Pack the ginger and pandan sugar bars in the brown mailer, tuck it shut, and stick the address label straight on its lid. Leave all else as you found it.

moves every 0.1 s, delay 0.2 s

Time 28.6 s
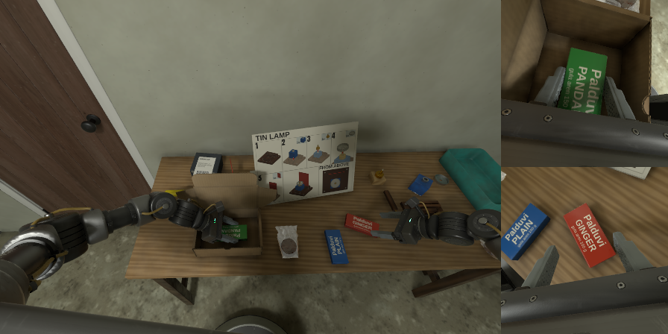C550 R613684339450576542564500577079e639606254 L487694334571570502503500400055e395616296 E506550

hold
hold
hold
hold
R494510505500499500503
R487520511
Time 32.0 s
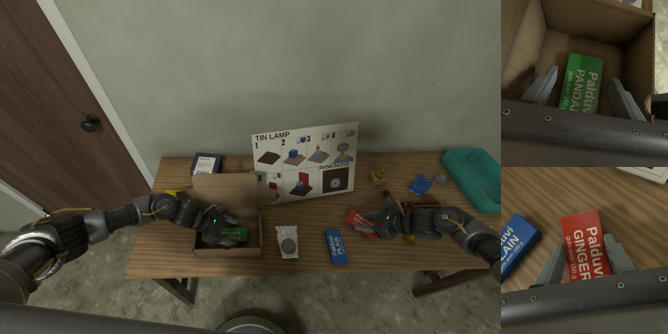C550 R603691346450576541563500577055e634607262 L486690333570571502504500400072e392615296 E506550

R456473477500497501500 L470452487492493498496
R446482475500497501500 L466460491481483495500
R446484476500497501500 L462471493470473493496
R446484475500497501500 L460477494462466491500
R446483475500497501500 L461478495461464490496
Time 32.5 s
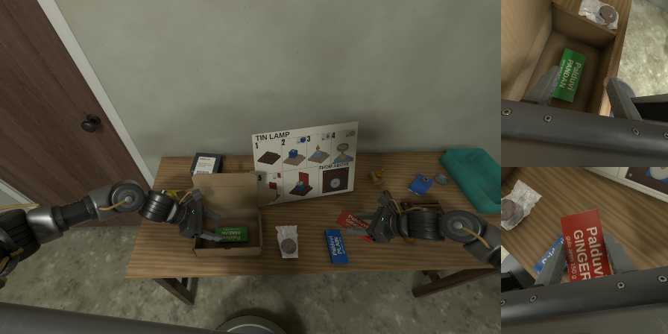C550 R586678336448576540561500579055e640605254 L473670329573568503519483403064e377605291 E506550

R446483475500497500500 L461479496461463490500
R446484475500497500500 L461479496461464491496
R447484475500497500500 L460480497460464491500
R447484475500497500500 L462481499460464491496
R448484476500497500500 L468487505459466490500
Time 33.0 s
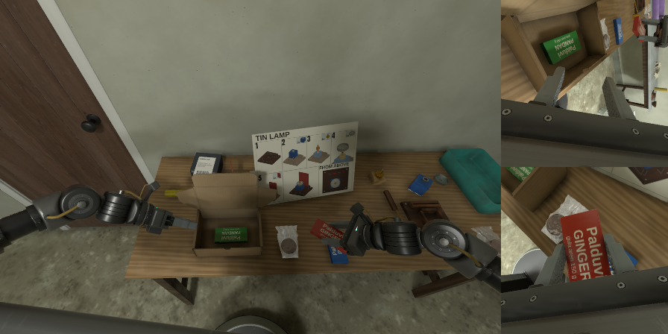C550 R556669322446576537557500582055e637610252 L451658326581558509558424470056e359594274 E506550

R447484476500497501500 L475492511457467489496
R447484476500497501500 L482499519455468488500
R447484476500497500500 L486502523455470488497
R447484476500497500500 L489504526454470487500
R449484477500497500500 L489504526455471487500
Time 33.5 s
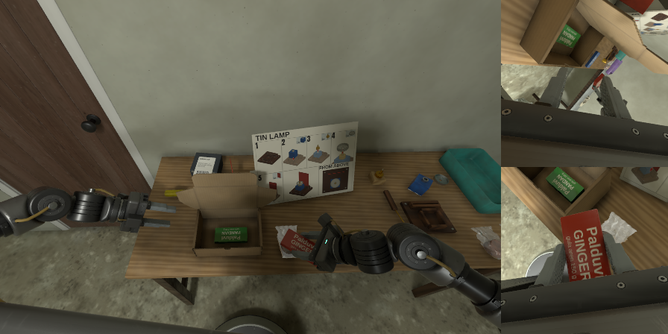C550 R530661310444576535553500585055e625619258 L439655332584552515535426558045e356592269 E506550

R457487480 L489505525455471488500
R468490485500498500500 L489504524457472488497
R483494492 L491503521463476490500
R494497497 L493502516471481492500e506505506
R500499499 L497501509483489496500
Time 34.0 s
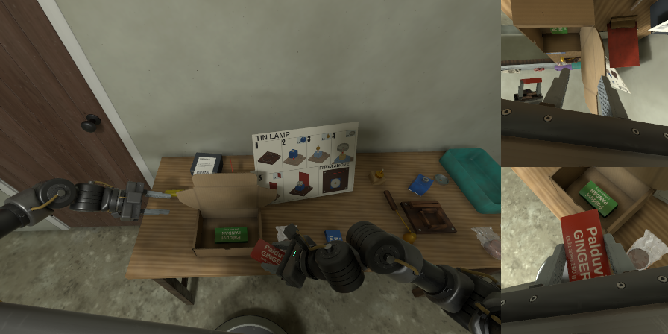C550 R512655301443576533550500587055e611624269 L434657344587546520485485598042e361599273 E506550

hold
hold
hold
hold
hold
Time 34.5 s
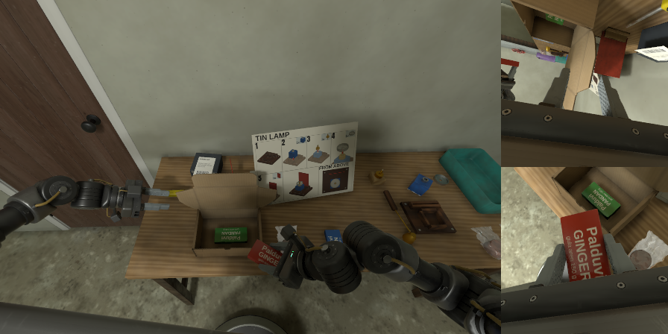C550 R511656301443576533550500587055e610624269 L432658347586546522475500597042e362599274 E506550

hold
L501500500
hold
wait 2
R492503507500496500500
R482507516500492500500
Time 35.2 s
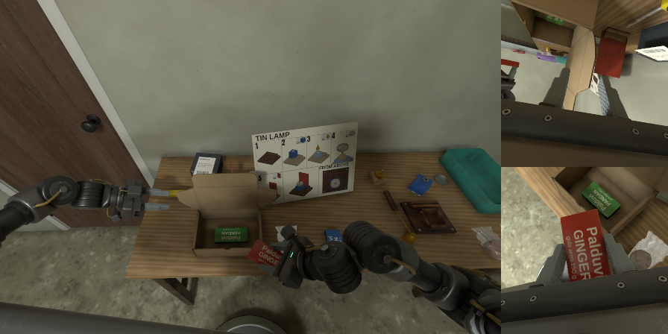C550 R512656301443576533550500587055e611624269 L433658347586546522475500597042e362599274 E506550

R471511527500487500500
R464514533500483500500
R459516537500481500500 L499501500
R459516537500481500500e458494534
R459516537500481500500e454490536
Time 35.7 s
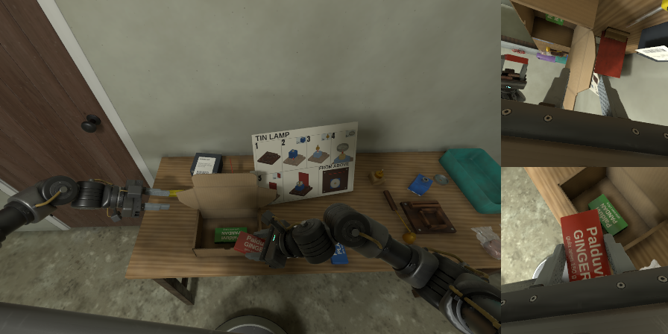C550 R499661312438576521532500595055e602625277 L433658347586546522475500597042e362599274 E506550

R461517536500481500500
R465523533500483500500
R471530528500487500500
R481539519501492500500
R490542511
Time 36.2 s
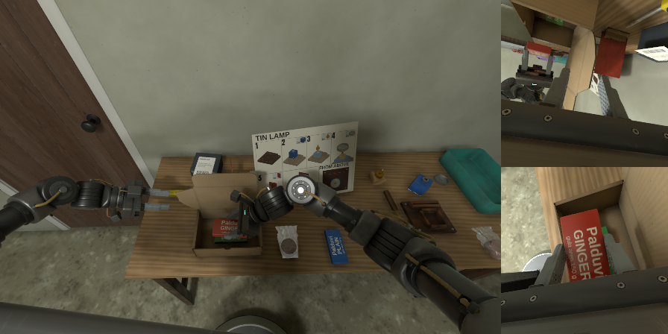C550 R479672330434576499499501600055e575617296 L433658347586546522475500597042e362599274 E506550

R498539505
R500532502
R500527500
R500522500500500500520
R500513500
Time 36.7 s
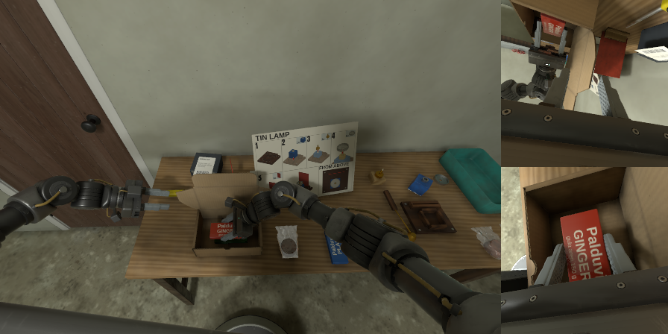C550 R476690334434575498496500600055e565618296 L432658347586546522475500597042e361599274 E506550

R501505500
hold
hold
hold
hold
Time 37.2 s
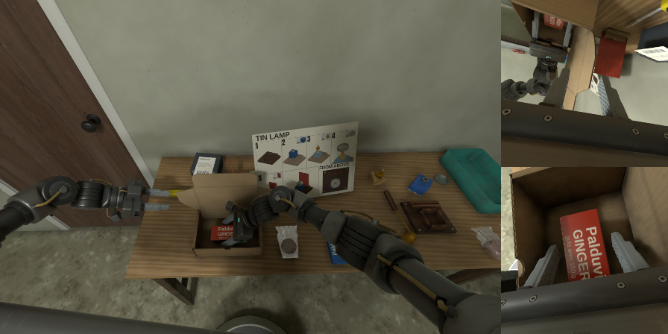C550 R476693334434575497496500600075e563618296 L432658347586546522475500597042e362599274 E506550

R501489500
R503477499500500500497
R512465495
R521460490498501500500
R529458489493507502496
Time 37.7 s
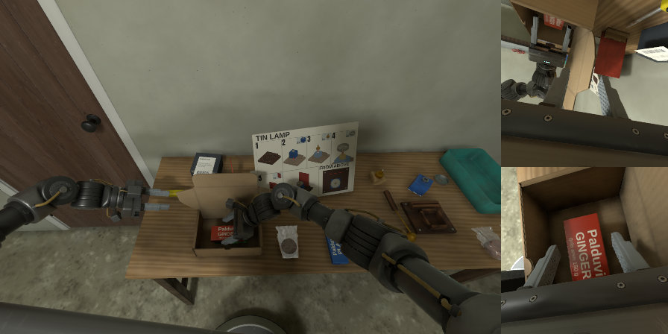C550 R477688334435576498496500600075e566618296 L433658347586546522475500597042e362599274 E506550

R533460490485514504500
R536469492475523506496
R537475495468531507500
R537479497464535508496
R537480498463536508500
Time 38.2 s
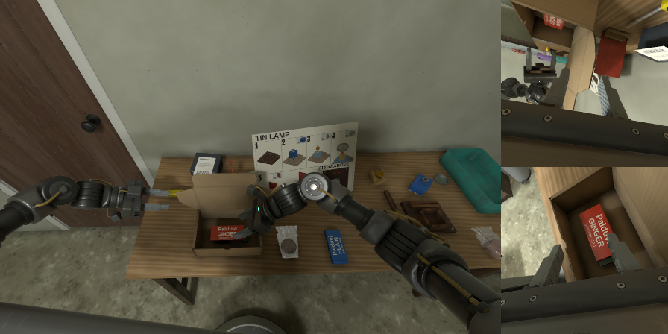C550 R492669329430571496519523595064e585618294 L432658347586546522476500597042e362599274 E506550

R538480498462536508496
R537480499463535508500
R537481500463535508496
R535483502462535508500e520508472
R529488507460534508497e517503482
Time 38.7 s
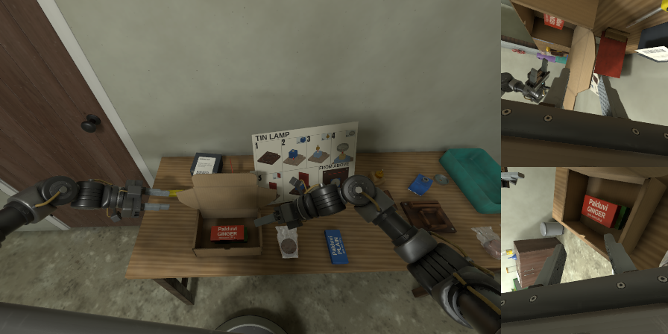C550 R512658329420559502557576530052e603623279 L432658347586546522475500597042e362599274 E506550

R522494514458533509500e512497494
R515499521456531509500
R511502525455530510496
R509504525455529510500e495496511
R509504525455528510500e496495511
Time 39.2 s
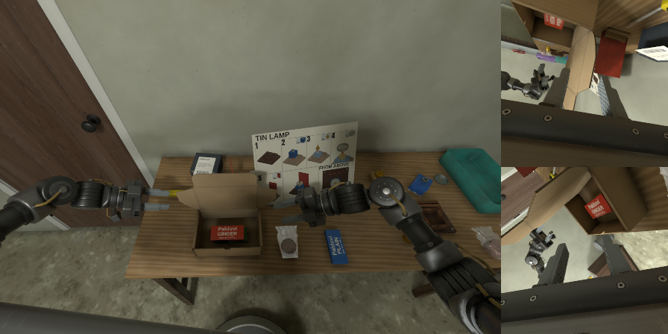C550 R522655335415552508542576451045e608623275 L432658347586546522475500597042e361599274 E506550

R510504525455528509500e497494512
R509503525457528509497e496495510
R508503521464524507500
R506503516472518506500
R504502509484510503500
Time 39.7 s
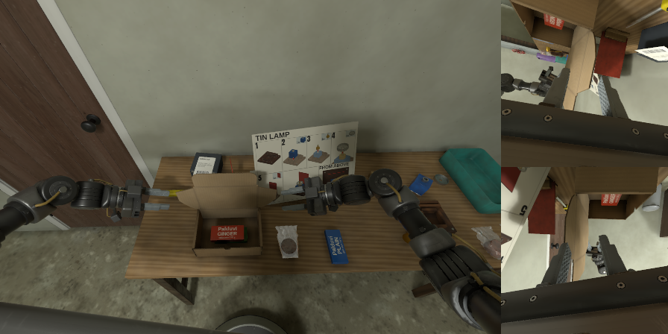C550 R527657347412546513496520402042e605621280 L432658347586546522475500597042e362599274 E506550

R502501503494504501500
hold
R500500499
hold
Re505497501
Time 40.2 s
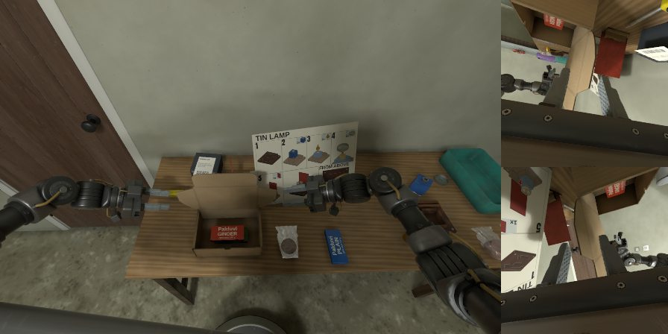C550 R528658351412545515483499401042e604620282 L432658347586546522475500597042e362599274 E506550

Re512492502
Re518486504
Re519484505
Re519483506
Re518482506
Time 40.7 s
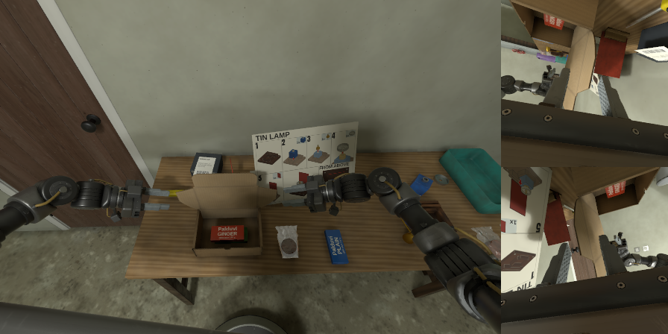C550 R528658351412546515483500401042e608618283 L432658347586546522475500597042e362599274 E506550

Re516481507
Re514481508
Re513481508
Re511481509
hold
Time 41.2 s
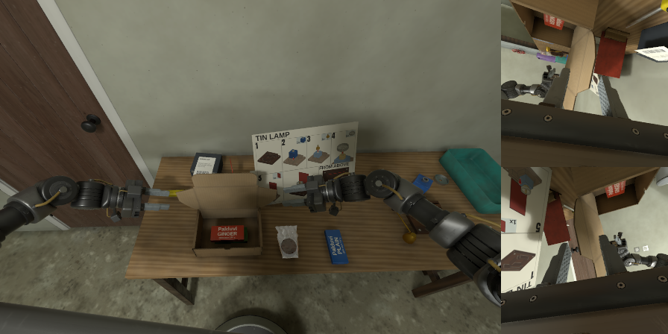C550 R528658351412546515483500401042e616608286 L432658347586546522475500597042e362599274 E506550

hold
hold
R493503501 L507503502
R485507503500500500496e490503506 L514507504500500500496
R479511504 L521511505
R478512505500500500497 L522512506500500500495
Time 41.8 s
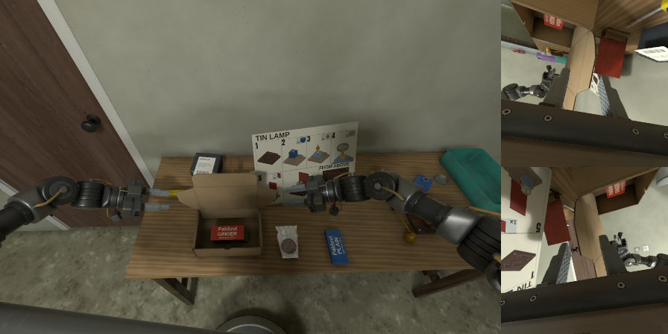C550 R527658351412546515483500401042e618604289 L433658347586546522475500597042e362600274 E506550

R478512503 L522511506
R481509502 L517510505
R488505501 L511506502
hold
hold
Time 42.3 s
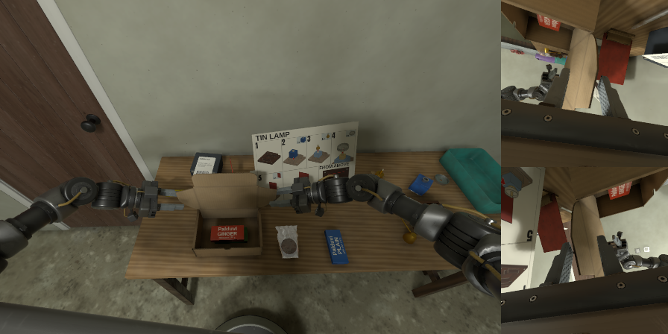C550 R517663352412545515483500401036e610607292 L443663350586545522476500597038e368605278 E506550

R500500500500500500495 L500500500500500500495
hold
R500500500500500500495 L500500500500500500495
hold
R501500499500500500495 L499499500500500500495
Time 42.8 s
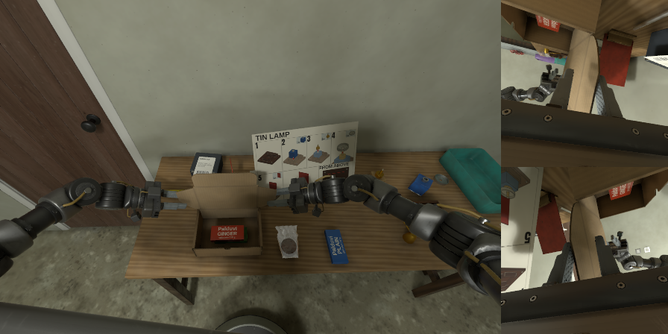C550 R516664353412545515483500401031e608607293 L444664350586545522476500597032e369606279 E506550

hold
R500500500500500500495 L500500500500500500495
hold
R500499500500500500495 L501500500500500500495
hold
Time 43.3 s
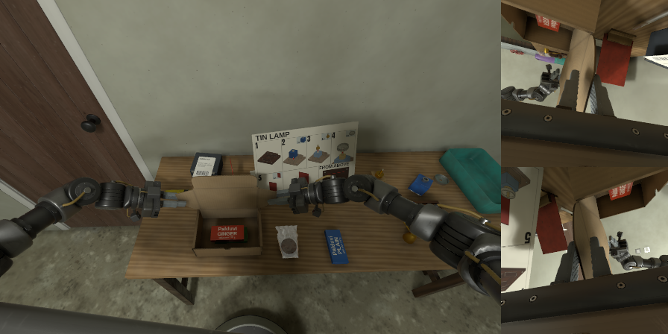C550 R516664353412545515483500401017e609608293 L444664350586545522476500597017e369606279 E506550

R500499499500500500496 L500500499500500500497
hold
R500500500500500500497 L500500499500500500497
hold
hold
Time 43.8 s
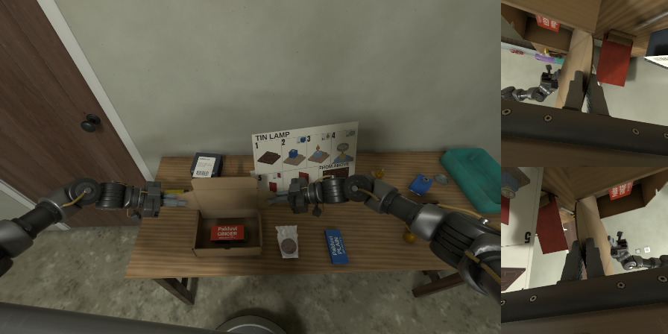C550 R515664352412545515483500401003e609607293 L444664350587545522476500597003e369606278 E506550

L500500500500500500497
R500500500500501500497
hold
L500500500500500500504
R500500500500500500504
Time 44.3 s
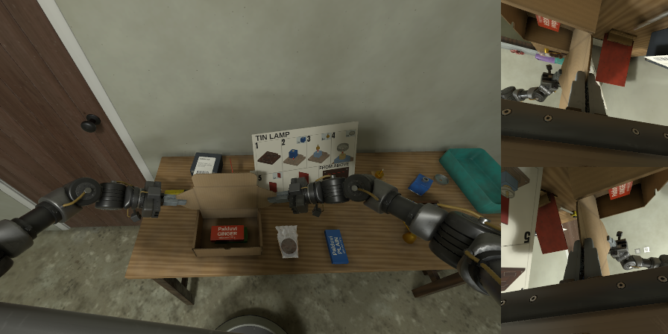C550 R516664352412545515483500401002e609608292 L444664350587545521476500597002e369606279 E506550

hold
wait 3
R500501498501505500500 L500500498501496500500
R499501496502509499500 L501500496502491501500
R499501493502514499500 L502501493502485501500
R498501492503517500500 L502501491502482501500
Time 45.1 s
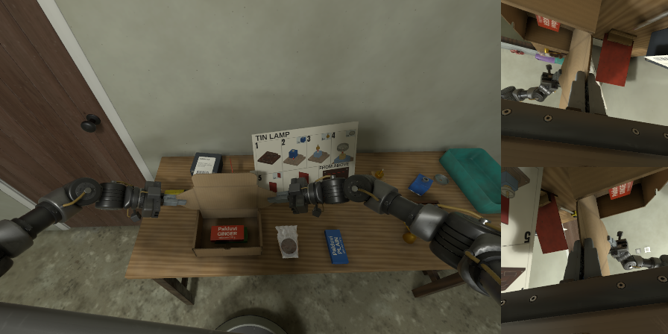C550 R516664352413545518480500402002e610609289 L444664349586545524473500596002e368607275 E506550

R497502491503520500500 L503501491503481501500
R497502491503520500500 L504501492503481500500
R497502492502520500500 L505501492503481500500
R496502492502519500500 L505502492502480500500
R496502493502519501500 L506502493502480499500
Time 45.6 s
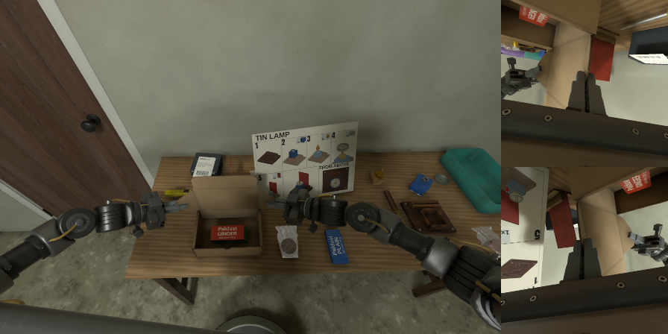C550 R515664349421544543454505411002e614618277 L445664346576544548448495585002e366611260 E506550

R495502493503519501500e484522472 L506502493503481499500
R494502493503519501500e479523472 L506502494503481499500
R494502493502519501500e474524472 L507502494502481499500
R494503494502519502500e468525472 L507502494502481498500
R494503494502519502500e463524473 L507503494503481498500
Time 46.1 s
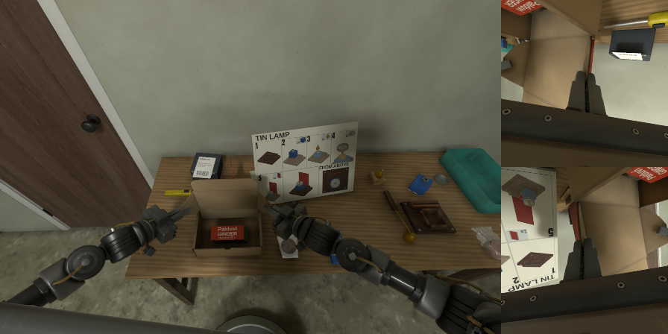C550 R513665345442540571425507434002e605632259 L448665342553540575421493560002e376623239 E506550

R493503494502519502500e458522474 L508503495503481498500
R493503495502519502500 L508503496502481497500
R493503495502519503500 L508503496502481497500
R493503496501519503500 L508503496502482497500
R492503496501519503500 L508503497502482497500
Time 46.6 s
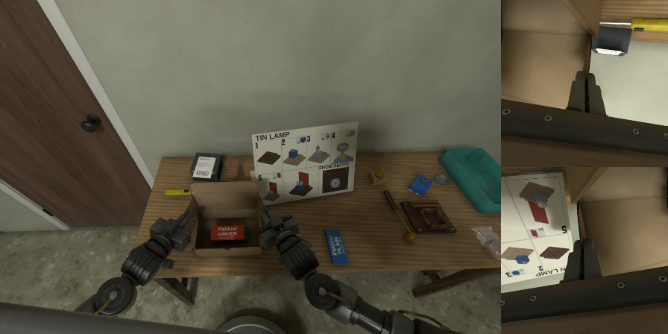C550 R510665342467534588407506463002e584642246 L451666340527534590405494530002e399635224 E506550

R492504497501518504500 L508503497501482496500
R493504497501518504500 L508503498502481495500
R493505496501517504500 L508505497502482496500
R495512492504512503500 L506511493505488497500
R498519487507505502500 L504518488507496498500
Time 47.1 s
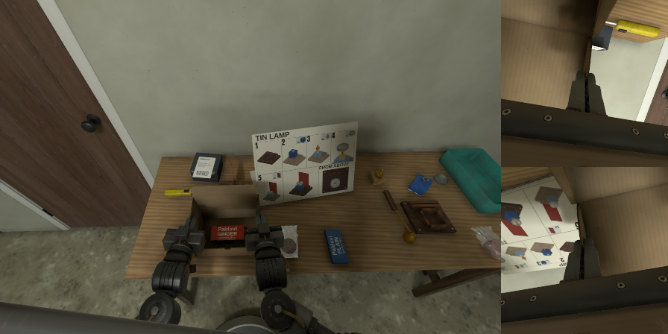C550 R507666341492529595400501491002e563645239 L453667338501529596400499502002e421641218 E506550

R500522486507500501504 L502522487507501499504
R500519490505499501504 L502519491505501499504
R499512495502499500500 L502512496
hold
R499503500
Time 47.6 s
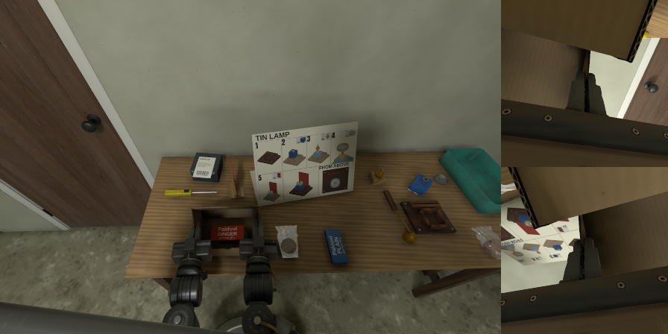C550 R506672336500518598400497501003e555645235 L455673334492517598400502492003e430641215 E506550

hold
R499503500499500500500
hold
hold
hold
R499502500498500500517
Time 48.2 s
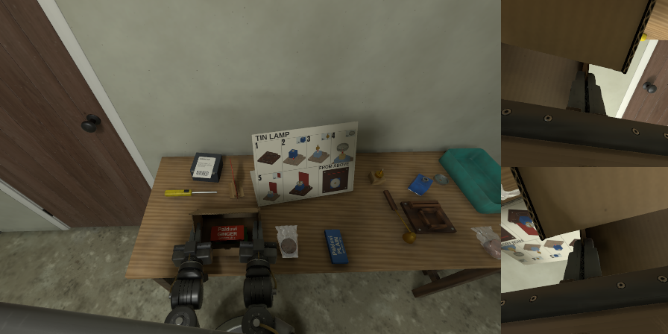C550 R506673335500516599400497501002e554644234 L455674333492517598400503491002e431641214 E506550

hold
hold
hold
R500499495e504500499
R500497483
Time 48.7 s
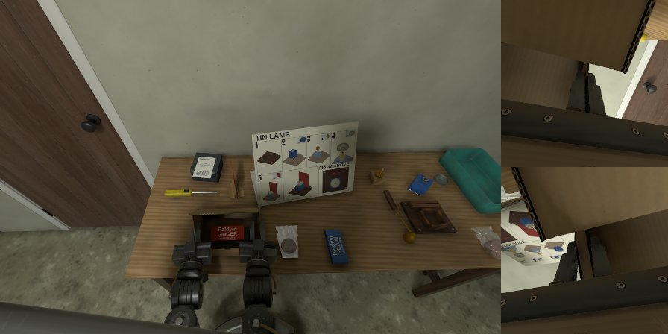C550 R506674335500518598400497501019e554644234 L455674333492517598400503491002e431641214 E506550

R501494471500498499504
R502491463499496499500
R505489470498492499508
R508489487497486498500
R511490503496482497503
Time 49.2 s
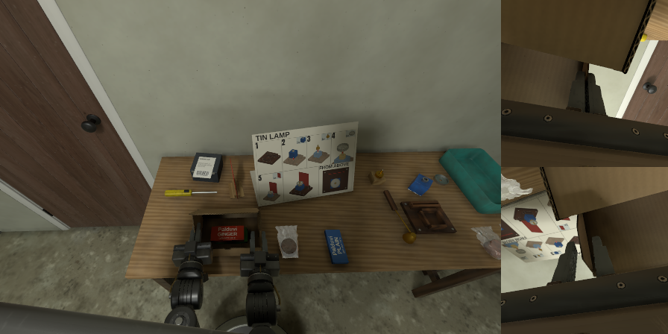C550 R507671322495520598400498495027e563645226 L455674333492517598400503492002e431641214 E506550

R512490508495480497500e564494522
R511489507495480497504e564489526
R511489506495480497500
R511489505495480497504
R511489505495480498500
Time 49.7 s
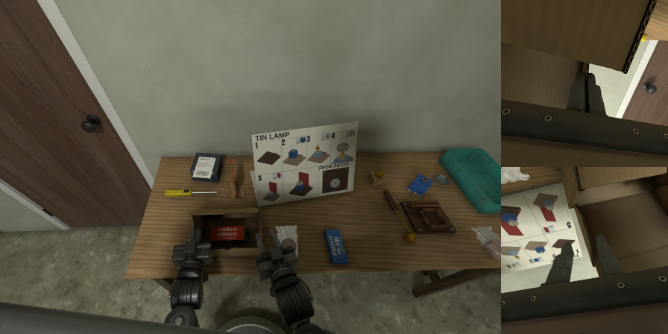C550 R512665324466528590407501464034e592642235 L455674333492517598400503492002e431641214 E506550

R511489505495480498504
R511489506495480497500
R510489506495480496503
R508487508495480496500
R504485511495480496503
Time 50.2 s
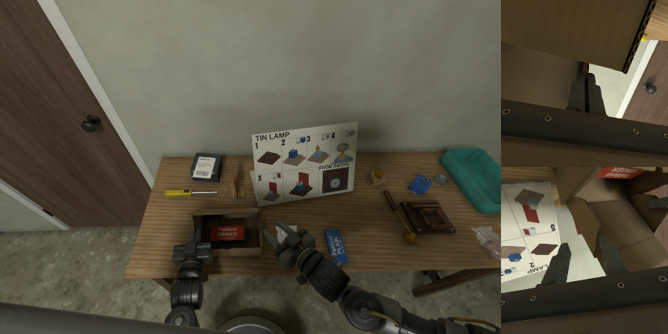C550 R517660326443536573422502438045e613631247 L455674333492517598400503492002e431641214 E506550

R500483515495480495500
R497482517496480495503
R495480519496480494500
R494480520496480494503
R493478520497480494500e495462551
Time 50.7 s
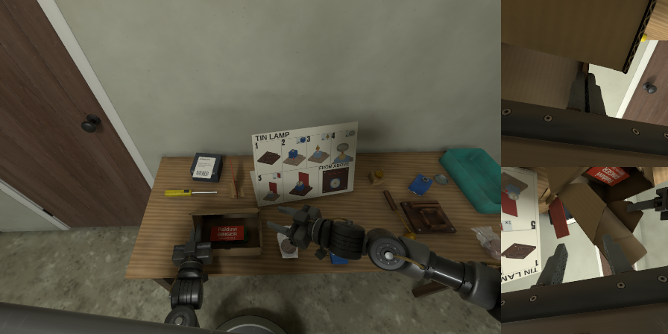C550 R518653331426546548446502416051e626614268 L455674333492517598400503492002e431641214 E506550

R494480519497480493503e490463548
R495479520497480493500
R491480518497481493503
R483481516497481493500
R469486511497483492500
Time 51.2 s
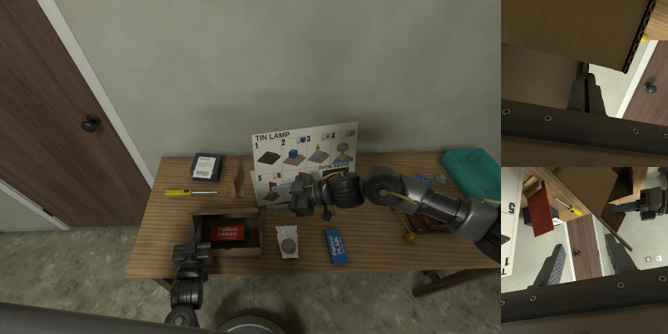C550 R515642341420557519478502403060e623596291 L455674333492517598400503492002e431641214 E506550

R455493505498488491500
R445500498499492491500
R443502495500495491500
R449502494500496492500e448490523
R459502495500497494500e456491517
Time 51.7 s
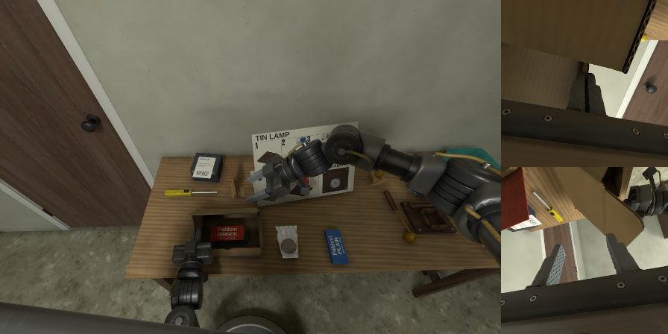C550 R496638344426568500500500400060e602586310 L455674333492517598400503492002e431641214 E506550

R474502498e472494510
R488501499500500498500e486498504
hold
hold
hold
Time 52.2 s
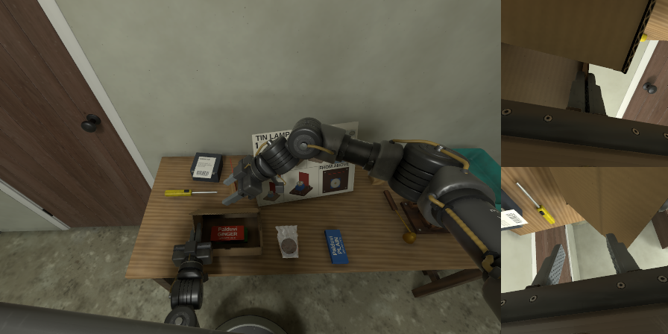C550 R481639342432573498503500400060e584582318 L455674333492517598400503492002e431641214 E506550

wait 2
R500506496
R500512491
R501515487500499500500
R501515486
R500515487
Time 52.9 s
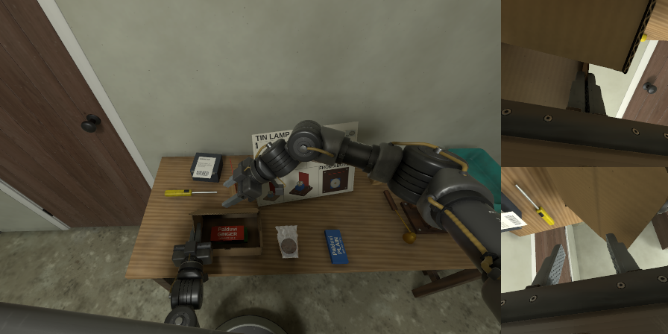C550 R481642340432573498503500400060e584585316 L455674333492517598400503492002e431641214 E506550

R500518488 L501501501
R500520489
R501523490501500500496
R501523494
R501523497500500499495
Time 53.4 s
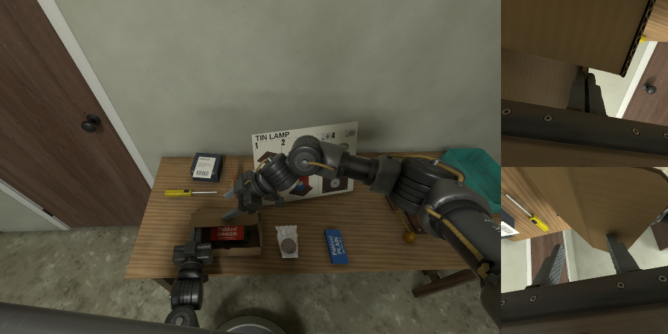C550 R481648334432573497504499400060e586591313 L455675333492518598400503492003e431641214 E506550

R501520500499500499500
R500517502499500499495
R500512504
R500509503503500499495
R501506503508501499500
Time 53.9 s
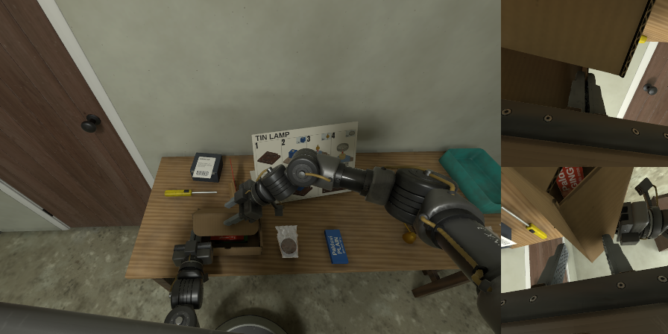C550 R481656333431573496504498400050e585595312 L455675333493518598400503492002e431641214 E506550

R501505503512501500495
R501504504512501500500
R501503504511500500495
hold
R500502502503500500495 L501499499502501499516
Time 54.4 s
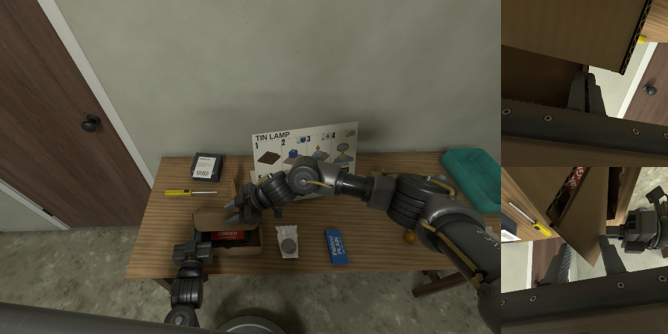C550 R481658334431572504504510401041e587597310 L455675333492519598400503492002e431641214 E506550

hold
hold
L500500499500500500500
hold
L500501501500500500500
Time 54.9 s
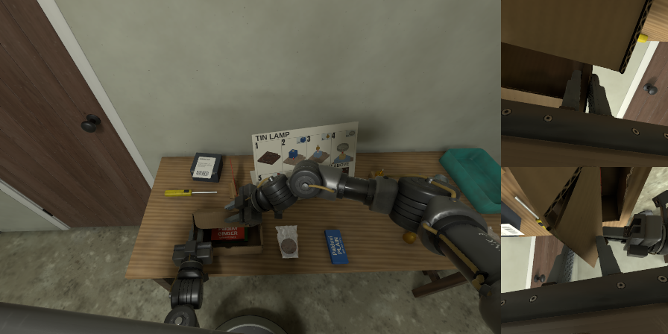C550 R481658334431572508504515401033e588598309 L455674333493517598400503492018e430641214 E506550

hold
hold
hold
L500498488
L500495475500500500505
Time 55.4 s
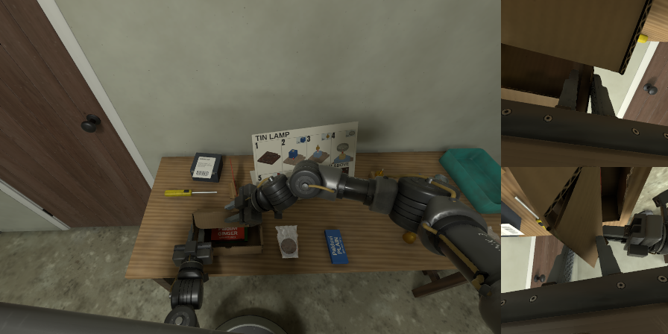C550 R481658334431572508504516401033e587598309 L455674333493518598400503492018e430641214 E506550

L497492462
R500502501501501499500 L491490457500500500512e484484465
R500505499504500500500e502501499 L474488464500500501500
R501508496508499500500 L459486480501502503500
R501512493513499500500 L461487504503508513500
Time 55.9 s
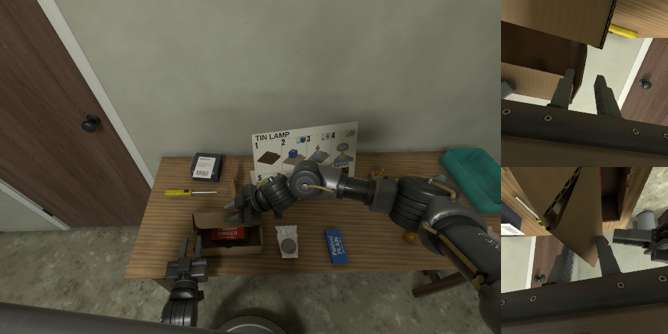C550 R481659334431572510504518402032e587598309 L451670317493518598400503492030e424635200 E506550

R502515491517499500500 L476489523504514524500
R502517491519499500500 L494492540506519532500
R502519490519500501500 L504495550506520534500
R502520490519500501500 L508497556506520533500
R502520491518501500500 L508499558505518530500
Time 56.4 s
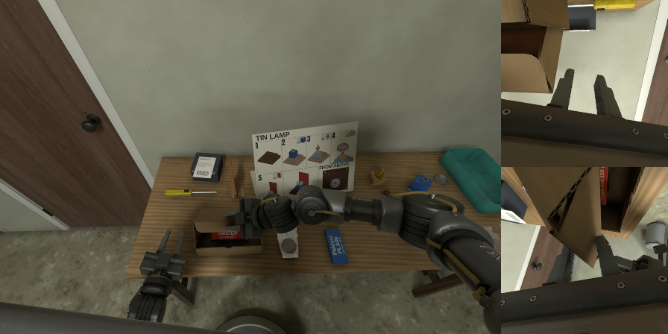C550 R482664330429565528505544410032e593607302 L442665328511511599408464514030e401633212 E506550

R502517494515501500500 L507501559504517528500
R502513495511501500503 L507504559504517527500
R502510496 L507510556504517528500
R502509494501500499508 L507516555504518530500
R502507494495500499500 L507525550504519532500
